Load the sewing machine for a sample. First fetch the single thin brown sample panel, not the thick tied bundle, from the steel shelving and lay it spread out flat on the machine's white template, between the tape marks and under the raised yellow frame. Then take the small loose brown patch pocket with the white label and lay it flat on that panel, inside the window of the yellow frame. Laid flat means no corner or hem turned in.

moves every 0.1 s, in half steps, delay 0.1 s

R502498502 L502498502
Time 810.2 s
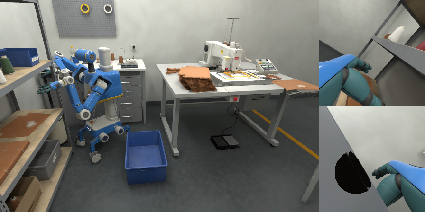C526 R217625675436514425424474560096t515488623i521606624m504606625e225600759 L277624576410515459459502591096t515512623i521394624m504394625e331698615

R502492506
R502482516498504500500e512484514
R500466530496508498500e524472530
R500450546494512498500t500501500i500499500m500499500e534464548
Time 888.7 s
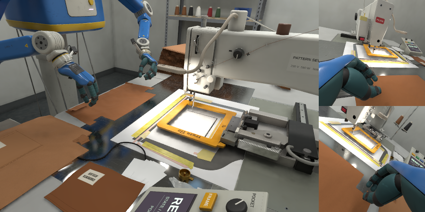C527 R441581416507599512587500451014t515533625i521561625m504561625e335547432 L483581491464557426410501544014t515468625i521439626m504439625e475516610

Re508544484 L497498500e521508504
Re508542484 Le518508504
Re507536487 Le515506503
R497500500e507526489 Le510504503
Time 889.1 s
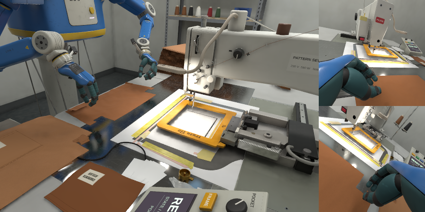C527 R441581416507599511587500451014t515533625i521561625m504561625e336555429 L483581491464557426410500544014t515468625i521439626m504439625e479517611

Re505518493
hold
hold
hold
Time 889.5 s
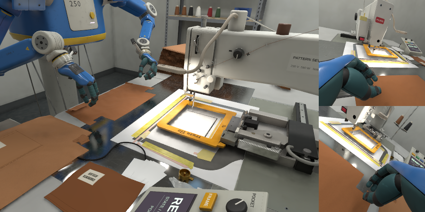C527 R441581416507599512587500451014t515533625i521561625m504561625e337557428 L483581491464557426410500544014t515468625i521439626m504439625e480518611

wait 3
R498498501 L498500501
B500499500
L497498502
R498498501e507518522
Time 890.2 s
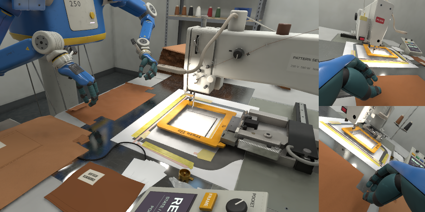C527 R441581416507599512587500451014t515533625i521561625m504561625e337557428 L483581491464557426410500544014t515468625i521439626m504439625e479518611

Re518534555 B501499500
Re529542582 L498498501
R500498503e534538585 L500498503
Re529528569
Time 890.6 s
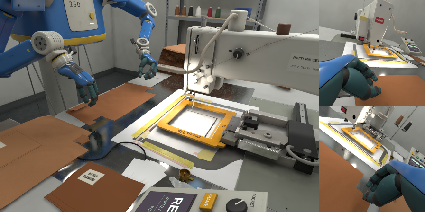C527 R441581416507599512587500451014t515533625i521561625m504561625e342564440 L483581491464557426410500544014t515468625i521439626m504439625e479518611

R497498502
hold
hold
hold
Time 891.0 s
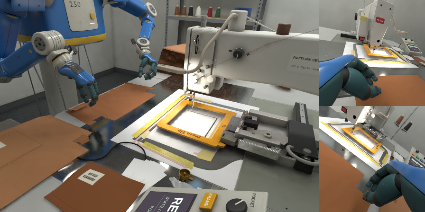C527 R441581416507599512587500451014t515533625i521561625m504561625e344566445 L483581491464557426410501544014t515468625i521439626m504439625e479518611

R494510499 L496508501
R491526502 L492520503
R488542504 L491534507e471534505
R488550504 L491542507e461544505
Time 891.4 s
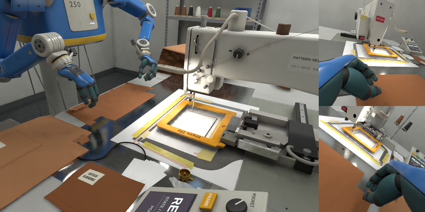C527 R440584416507599512587500451014t515533625i521561625m504561625e341565447 L483584492464557426410500544014t515468625i521439626m504439625e477521611

R491550502 L492544506e457548504
R499542498 L497538500e469540499
R515526490 L514524489e496526488
R532512480 L532512480e521514478
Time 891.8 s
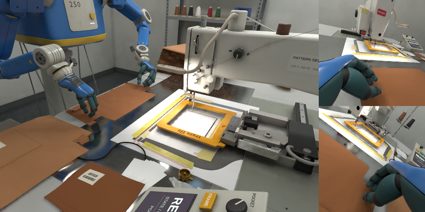C527 R439594417507599512587500451014t515533625i521561625m504561625e339564449 L482592493464557426410500544014t515468625i521439626m504439625e471529611

R544502472 L547502473e537504473
R549502469 L550500470503500500500e542500472
R549502469m500503501 L550500470e542500469
R549502469 L549500469e539502469
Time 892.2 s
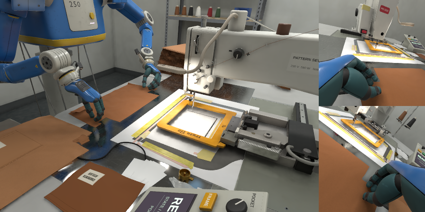C527 R448594412507599511587500451013t515532625i521561625m504559624e349568443 L490593487464557426410500544013t515468625i521439626m505440625e478529606

R549500469m500504502 L549500469m499498501e538502467
R549500469 L549500469m499497502e536500469
R548502470500500497500 L549500471499498498500e530502471
R546502471497500492500m499504502 L546500474499492496500m499496502e514514476
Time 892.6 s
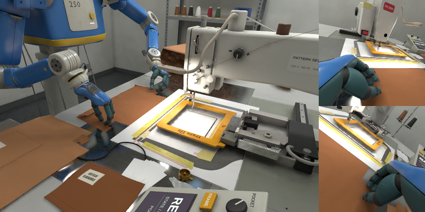C527 R458594406507599512587500451013t515532625i521561625m504560624e359570437 L500593481464557427410500544013t515468625i521439626m504441624e485530600

R538502477491502482500 L535502477494484489500e479544486
R529502482487504474500 L528504480493476485500m500495502e453564492
R528504483490504477500 L528504483494478487500e463552489
R534504481m501500500 L535502483
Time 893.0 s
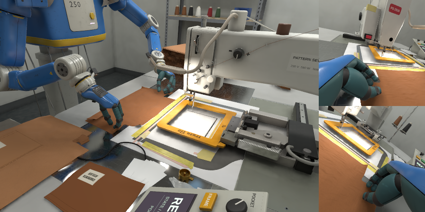C527 R465594401519598506586487450014t515533624i521561625m503564626e360570438 L507593477476557421406508534014t515468625i521439626m504440625e480538597

R538504477500500500500m501498499 L539502479500500500500
R537504479505500509500 L537500479502508506500
R525502483509498521500t499498500m500498499 L526500485507518512500m499496501
R514500489515496529500 L517500492511526517500
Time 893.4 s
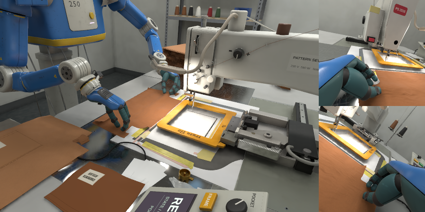C527 R472594398518598506586488450013t516533624i521561625m504561625e369570433 L514593473475557421407508535013t515468625i521439626m505441624e487535592

R509498493519494534500 L511500494512532521500m499493503
R509498493519494534500 L512498496512532521500m499493503
R515498490515496529500t500501500m499503502 L517500492509528518500m499492503
R522498485512496521500 L524500489507520512500
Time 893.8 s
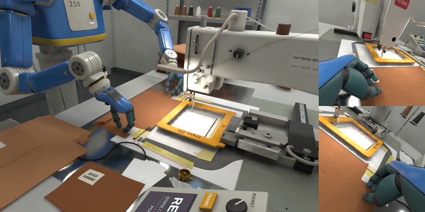C527 R473594397496598518588512453013t515531624i521561625m504559624e381568423 L516592472453557433415493553014t515468625i521439626m504440625e501521585

R529498482505498509500m499505502 L529500485504508505500m499493503
R532500482498500497500m500505502 L530500484502496499500m499493503
R527502486492502483500m500506502 L524502486495484491500
R518502491487504474500m500506503 L515504490493476485500
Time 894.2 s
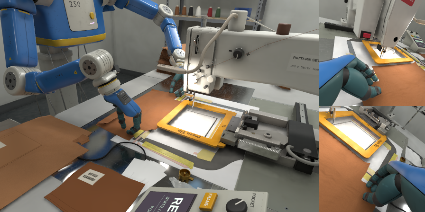C527 R479593394491598520587517454013t515532624i521561625m504559624e386566420 L521592469449557435418490556015t515468625i521439626m504438626e503521581

R508502494487504474500 L508504497493478485500
R505502496489504480500m500507503 L504504499497482490500m500495502
R503504498494502489500 L504504499498490494500
Lm500497501
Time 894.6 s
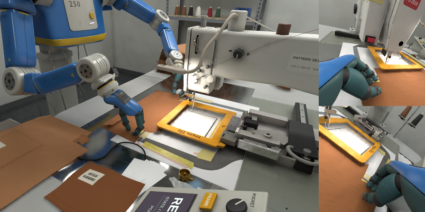C527 R481593392506599513587501451014t515532624i521561625m504561625e382568424 L524592468463558427411500545015t515468625i521439626m504436626e498528584

Lm500498501
R500502500m500506503
hold
R500498500 L497498500m499498501
R500490500 L497490500m499499501
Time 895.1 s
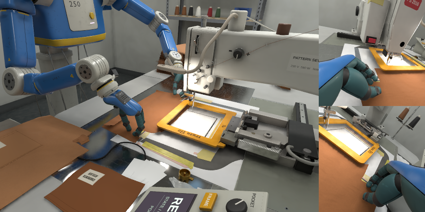C527 R481593392507599512587500451014t515532624i521561625m504561625e382568424 L524592468464558426410501544015t515468625i521439626m504437626e498528584

R499478508502500499500 L492480493
R496464527505500496500 L482468481503500500500m500501500
R489464560511500494500m500497499 L465466462506500498500m500502499
R482474593515500490500m500496498 L444474439509500495500m501503499e538472452
